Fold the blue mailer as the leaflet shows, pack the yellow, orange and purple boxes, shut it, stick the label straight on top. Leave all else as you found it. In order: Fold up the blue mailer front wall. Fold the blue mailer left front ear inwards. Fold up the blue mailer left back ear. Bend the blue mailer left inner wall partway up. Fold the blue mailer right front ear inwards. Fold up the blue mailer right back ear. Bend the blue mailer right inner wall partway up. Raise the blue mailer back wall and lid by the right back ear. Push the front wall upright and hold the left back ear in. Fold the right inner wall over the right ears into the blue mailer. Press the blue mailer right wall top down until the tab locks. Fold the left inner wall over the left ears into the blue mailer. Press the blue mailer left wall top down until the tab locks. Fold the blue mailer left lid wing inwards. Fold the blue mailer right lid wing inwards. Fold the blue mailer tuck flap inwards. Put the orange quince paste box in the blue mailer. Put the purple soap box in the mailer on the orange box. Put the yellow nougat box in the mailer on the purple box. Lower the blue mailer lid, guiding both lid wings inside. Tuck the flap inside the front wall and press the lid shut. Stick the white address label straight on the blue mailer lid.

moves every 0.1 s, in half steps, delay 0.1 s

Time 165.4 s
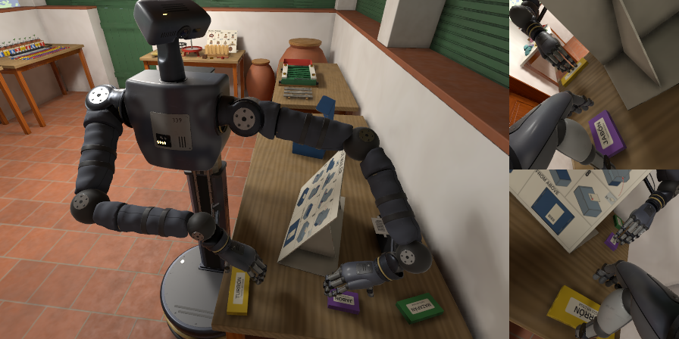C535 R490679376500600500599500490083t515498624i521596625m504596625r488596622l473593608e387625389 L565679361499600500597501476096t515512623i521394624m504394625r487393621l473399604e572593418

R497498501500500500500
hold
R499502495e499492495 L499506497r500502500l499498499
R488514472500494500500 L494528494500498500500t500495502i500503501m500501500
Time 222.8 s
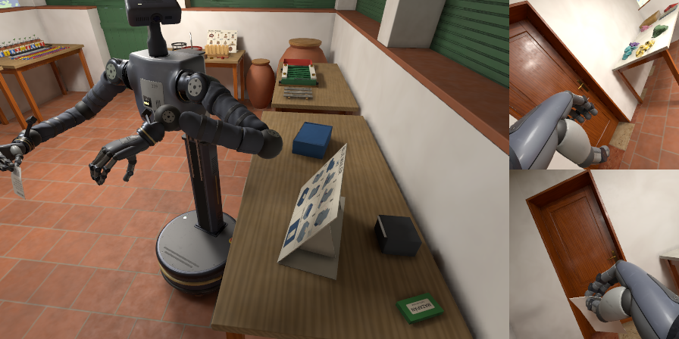C535 R295628444567527431445456429000t515541623i523552625m506552624r490543556l478542551e292631571 L400610403465590473572544554056t515489624i521418625m504418625r488417622l473415609e508607441

R501500498 B494501486
R501500498 B496501489
hold
B498501500
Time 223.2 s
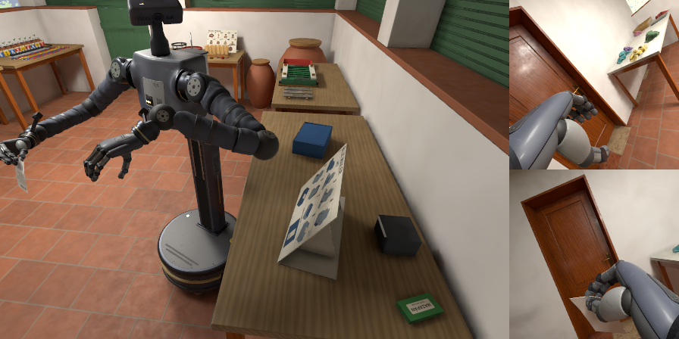C535 R292628452564528428442456431000t515541623i523552625m506552624r490543556l478542551e295631579 L395610407464590475574544551056t515489624i521418625m504418625r488417622l473415609e506607440

L501502498 B492501508
B485501520
R504496505 L506496506 B477500537
B470500552
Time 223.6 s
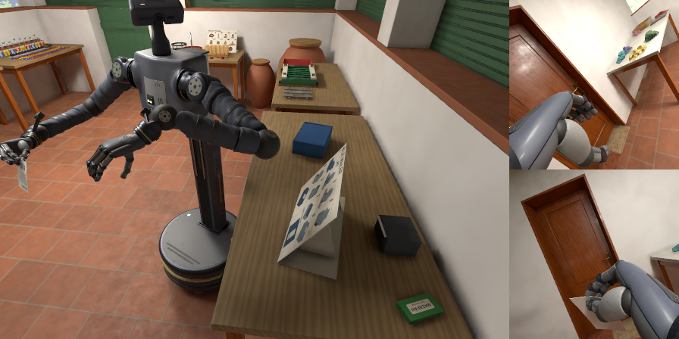C535 R295629452565528429443456431000t515541623i523552625m506552624r490543556l478542551e297631580 L398611408464590475574544551056t515489624i521418625m504418625r488417622l473415609e509607444

R507496500 L508498502 B463499563
B458497572
B453496579
B449496581
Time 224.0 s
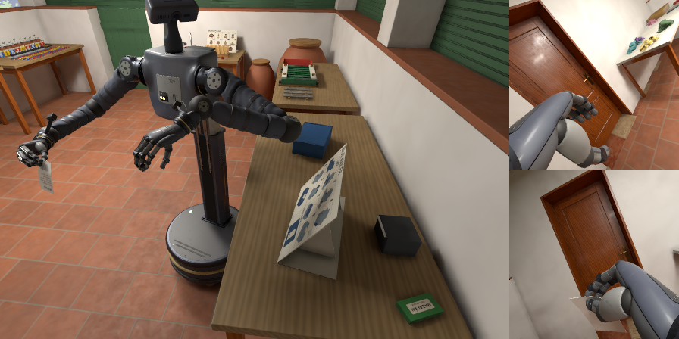C535 R318628449575528439454456423000t515541623i523552625m506552624r490543556l478542551e301631575 L427611421468590470565544562056t515489624i521418625m504418625r488417622l473415609e531606472

R501498503 L501498505 B446495583
B445494586
B444494585
B444494581
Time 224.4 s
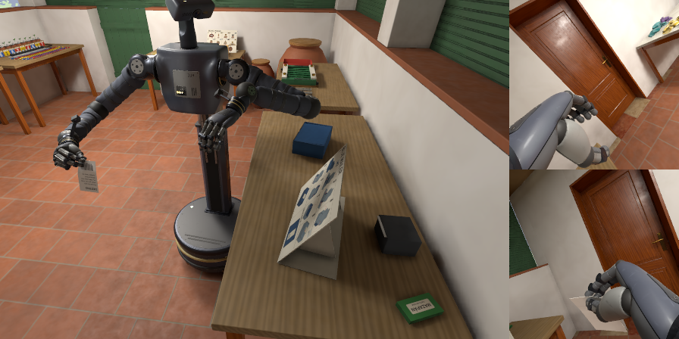C535 R355628449587528459473456414000t515541623i523552625m506552624r490543556l478542551e308632567 L468611448476590463549544575056t515489624i521418625m504418625r488417622l473415609e556606522

B445494578
R496500502 B448494573
B451495566
L497500498 B456495558
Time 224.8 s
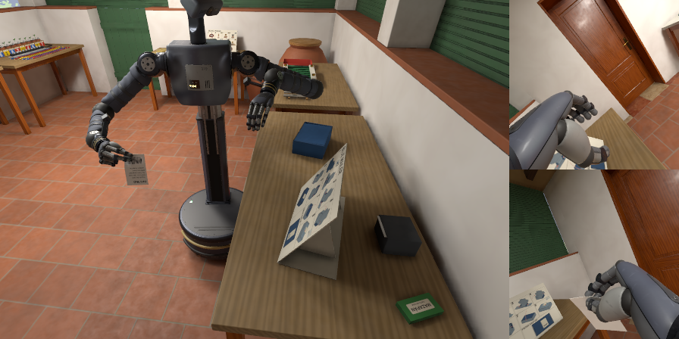C535 R392628459594528481495456410000t515541623i523552625m506552624r490543556l478542551e317632562 L501610485486590458529544585056t515489624i521418625m504418625r488417622l473415609e569606578

R497502498 B462496550
B468497540
R496502495 L497500494 B474497530
B482498522
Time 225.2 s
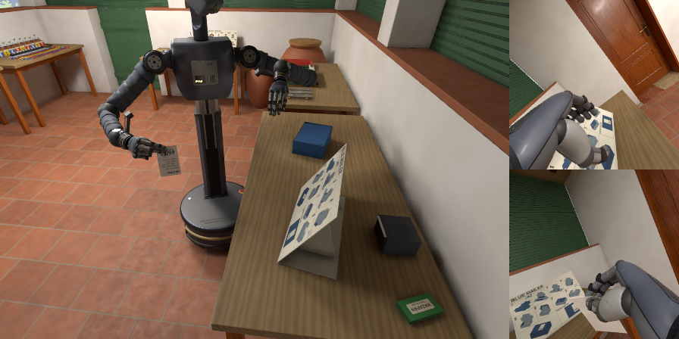C535 R415628471596528497510456411000t515541623i523552625m506552624r490543556l478542551e324632560 L518610516493590456514544589056t515489624i521418625m504418625r488417622l473415609e569606619

R498502496 B490498511
R498504496 L499504495 B497498505
B500498510
B501498522
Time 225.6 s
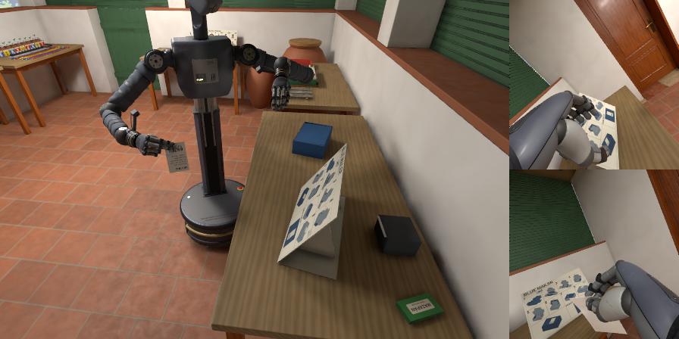C535 R419628476596528501514456411000t515541623i523552625m506552624r490543556l478542551e325632561 L521610524495590456511544589056t515489624i521418625m504418625r488417622l473415609e568607629

L503500502 B500498536
R505496503 B500498546
L504500505 B500498555
R502500501 L502500501 B500498562
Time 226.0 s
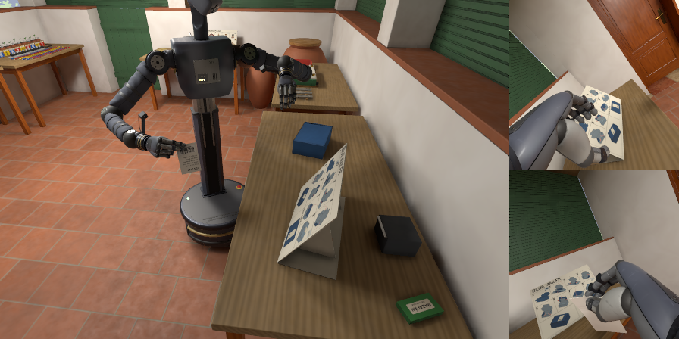C535 R434628475596528510522456413000t515541623i523552625m506552624r490543556l478542551e332632552 L530610533499590456502544590056t515489624i521418625m504418625r488417622l473415609e567607642

L500500500 B500498568
R502500501 B500498571
B501498574
B501498575
